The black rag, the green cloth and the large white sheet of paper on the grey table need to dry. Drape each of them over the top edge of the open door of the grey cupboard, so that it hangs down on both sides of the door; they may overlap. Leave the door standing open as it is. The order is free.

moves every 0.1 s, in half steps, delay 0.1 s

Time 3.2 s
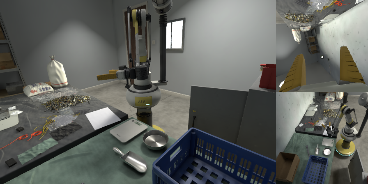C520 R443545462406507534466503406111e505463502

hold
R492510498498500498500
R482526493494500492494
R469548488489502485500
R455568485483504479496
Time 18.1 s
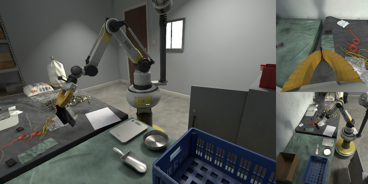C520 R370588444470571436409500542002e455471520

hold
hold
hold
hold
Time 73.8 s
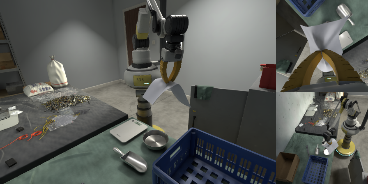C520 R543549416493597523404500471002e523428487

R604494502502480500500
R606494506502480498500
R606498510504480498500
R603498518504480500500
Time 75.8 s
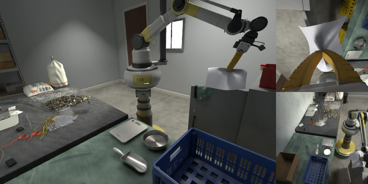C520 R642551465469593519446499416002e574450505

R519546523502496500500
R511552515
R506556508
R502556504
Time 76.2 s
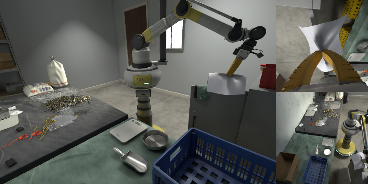C520 R645562469469593519448500415002e578457505

R502556504
R504556504500498500500
R502554502
R502546502
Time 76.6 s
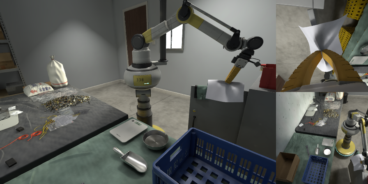C520 R645575470469593519449500414002e582465504

R502536502
R502520502
hold
hold
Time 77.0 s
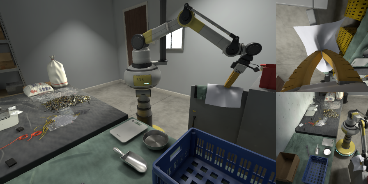C520 R646580470469593519449500414002e583468503

hold
hold
hold
hold
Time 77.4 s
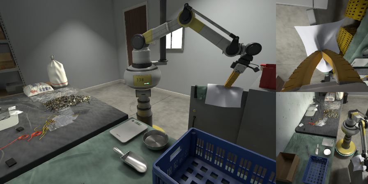C520 R646580470469593519448500414002e583468503

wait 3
R500502500500500500518
R500502500500500500533
R500502500
R500502500500500500540
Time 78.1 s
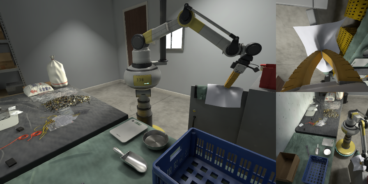C520 R646580470469593519448500414009e583468503

R500502500500500500540
R500502500
hold
R500504500500500500504
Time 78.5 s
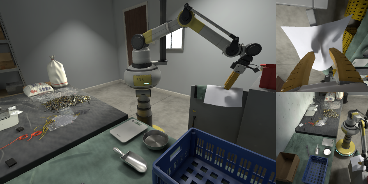C520 R646580470469593519448500414050e583468503

R498516500
R498528500500502498493
R500530498
R500528498498500500478
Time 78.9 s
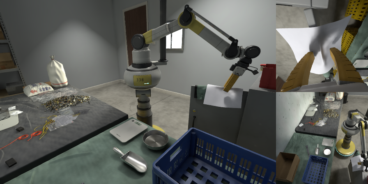C520 R645585470470593519448500415055e584471502

R500526500
R500522500500500500500
R500512500
R500504500
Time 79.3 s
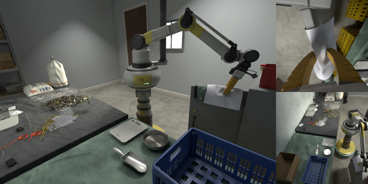C520 R645590470469593519448500415033e585475502

hold
R500500500500500500490
R500500500500500500490
R500500500500500500490
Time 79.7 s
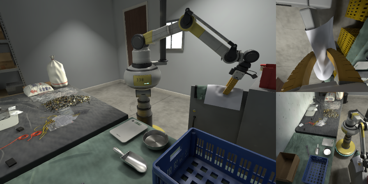C520 R645590470469593519448500415033e585475502

hold
R498500496500500500493
hold
hold
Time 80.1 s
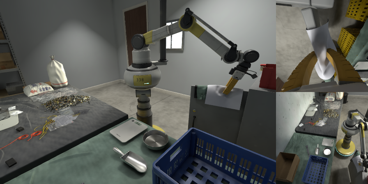C520 R646590470470593519448501415025e585475502

hold
hold
hold
hold
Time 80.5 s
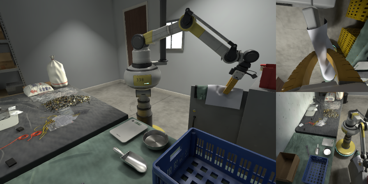C520 R646590471470593519448501415022e585475502

hold
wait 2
R500500500500500500500
hold
hold
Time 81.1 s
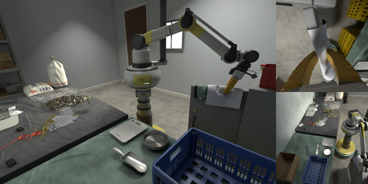C520 R646590471470593519448501415021e585475502

hold
R500500500
hold
hold
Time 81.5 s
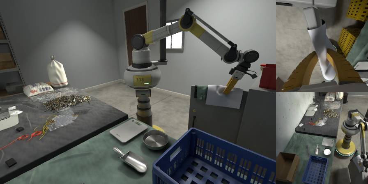C520 R646590471470593519448501415020e585475503

hold
R500500500500500500540
R500500500500500500540
R500500500500500500540
R500500500500500500540
R500500500500500500540
R500500500500500500540
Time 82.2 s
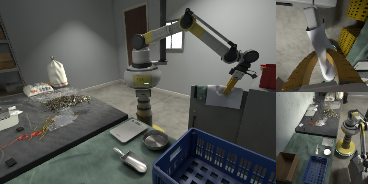C520 R646590471470593519448501415041e585475503

R500500500500500500540
R500500500500500500540
R500500500500500500540
R500500500500500500540
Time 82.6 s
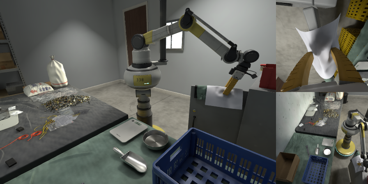C520 R646590471470593519448501415076e585475503

R500500500500500500523
hold
R500496498
R496478494
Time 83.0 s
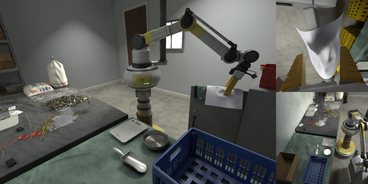C520 R646590471470593519448501415111e585474502

R492456492498500500500
R490432495
R486420503498500502481
R461442522500500502500
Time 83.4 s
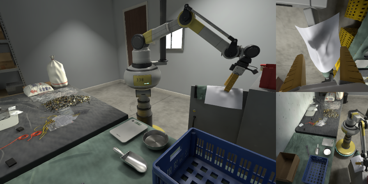C520 R644579470470594518448500415111e581463504

R440476539500500500473
R444504537
R462524526500500502482
R483538513502500502500
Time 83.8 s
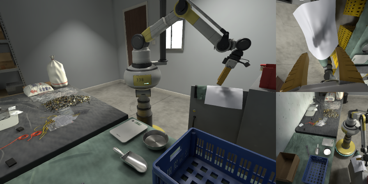C520 R633574477470594517448499415082e577453507

R494544504502500502481
R498538500
R500536500500500500479
R500530500
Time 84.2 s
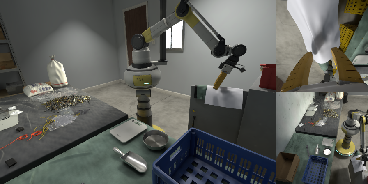C520 R632583478469593518448499415059e580459505

R500528500500500500483
R500526500
R502522500
R500512500500500500497
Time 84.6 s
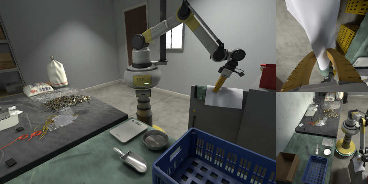C520 R632589478469593518448499415033e581463504

hold
hold
R500500498500500500490
R500500498500500500490
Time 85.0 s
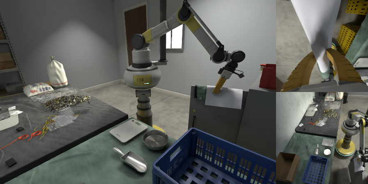C520 R632590478469593518448500415029e581463505

R496500494500500500494
R496500494
hold
hold
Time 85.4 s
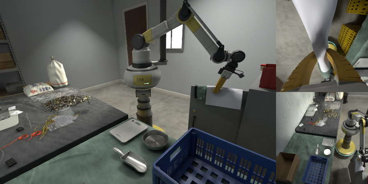C520 R632590479470593519448500415025e581463504

hold
hold
hold
hold
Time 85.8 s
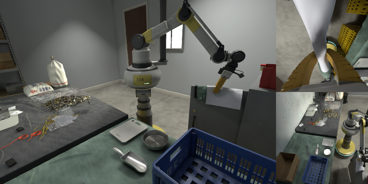C520 R633590479470593519448500415022e581463505

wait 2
R500500498500500500500
hold
R498500498
hold
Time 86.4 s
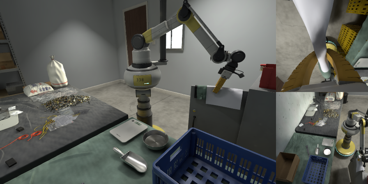C520 R633590479470593519448500415021e582463505

R500500500
hold
hold
hold
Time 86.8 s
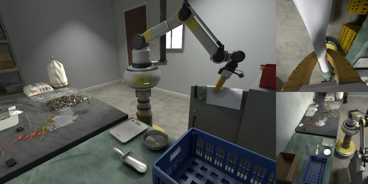C520 R633590479470593519448500415020e582463505

R500500498500500500540
R500500498500500500540
R500500500500500500540
R500500500500500500540
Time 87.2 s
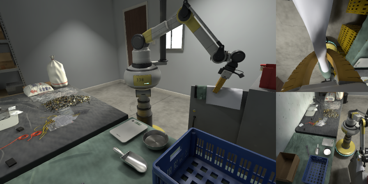C520 R633590479470593519448500415020e582463505

R500500498500500500540
R500500500500500500540
R500500500500500500540
R500500500500500500540
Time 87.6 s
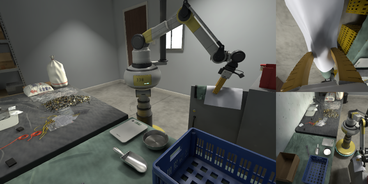C520 R633590479470593519448500415060e582463505

R500500500500500500540
R500500500500500500538
hold
hold
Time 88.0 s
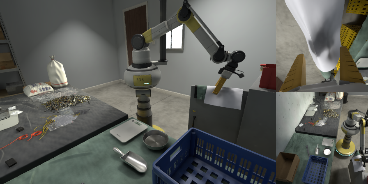C520 R633590479470593519448500415111e582463505

R500494500
R496476496
R494456492498500500500
R494438492
